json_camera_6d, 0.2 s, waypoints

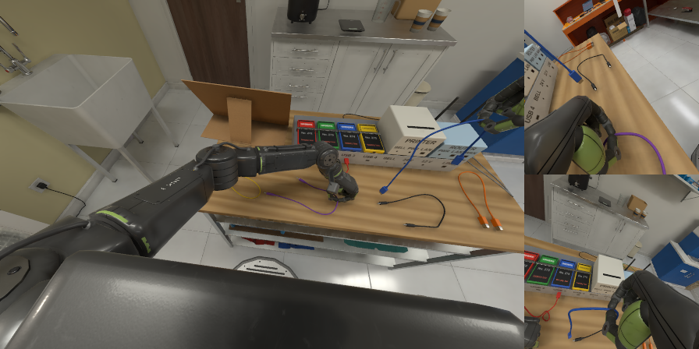R 434 -100 350, -16 47 87, 47 -74 48, 0, tips 18 36 106, 20 49 108, 7 45 63, -10 43 56, -22 42 51. L 272 96 627, -2 69 73, -100 -8 4, 0, tips 18 -37 106, 20 -48 107, 7 -45 63, -10 -43 56, -22 -41 51. Base. Head 7 57. Camera 603, 0 -55 -84
{"right": {"position": [0.434, -0.100, 0.350], "rotation": [-0.869, -0.485, 0.101, 0.469, -0.741, 0.481], "gripper": 0.000, "thumb": [0.018, 0.036, 0.106], "index": [0.020, 0.049, 0.108], "middle": [0.007, 0.045, 0.063], "ring": [-0.010, 0.043, 0.056], "little": [-0.022, 0.042, 0.051]}, "left": {"position": [0.272, 0.096, 0.627], "rotation": [-0.086, 0.723, -0.686, -0.996, -0.079, 0.041], "gripper": 0.000, "thumb": [0.018, -0.037, 0.106], "index": [0.020, -0.048, 0.107], "middle": [0.007, -0.045, 0.063], "ring": [-0.010, -0.043, 0.056], "little": [-0.022, -0.041, 0.051]}, "base": [0.000, 0.000, 0.000], "head": [0.122, 0.991]}

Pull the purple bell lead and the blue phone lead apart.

{"right": {"position": [0.434, -0.099, 0.350], "rotation": [-0.869, -0.485, 0.101, 0.469, -0.740, 0.482], "gripper": 0.000, "thumb": [0.018, 0.041, 0.104], "index": [0.021, 0.044, 0.104], "middle": [0.007, 0.045, 0.063], "ring": [-0.010, 0.043, 0.056], "little": [-0.021, 0.041, 0.052]}, "left": {"position": [0.281, 0.104, 0.637], "rotation": [-0.076, 0.725, -0.684, -0.997, -0.069, 0.038], "gripper": 0.000, "thumb": [0.018, -0.042, 0.104], "index": [0.021, -0.042, 0.104], "middle": [0.007, -0.045, 0.063], "ring": [-0.011, -0.043, 0.056], "little": [-0.022, -0.041, 0.051]}, "base": [0.000, 0.000, 0.000], "head": [0.122, 0.991]}
